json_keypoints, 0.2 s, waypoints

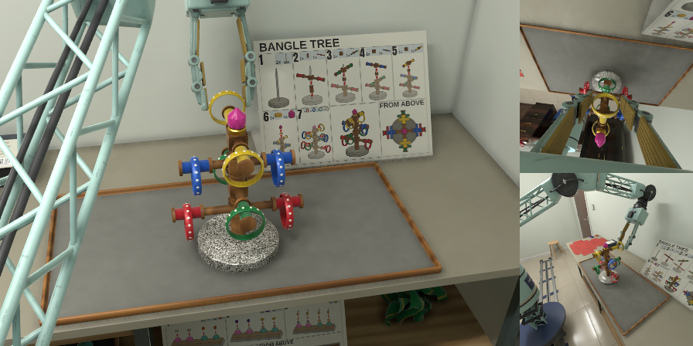R 855 -340 1065, -53 0 -85, 0 -100 0, 70. Camera -222 -197 1642, 80 -16 -57, -19 -98 1
{"arm": {"points": [919.3, -339.8, 1166.4, 855.4, -294.6, 1064.9, 855.4, -384.7, 1064.7]}}

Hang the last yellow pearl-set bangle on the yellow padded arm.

{"arm": {"points": [909.0, -339.5, 1165.4, 845.0, -298.6, 1063.9, 845.1, -380.0, 1063.7]}}
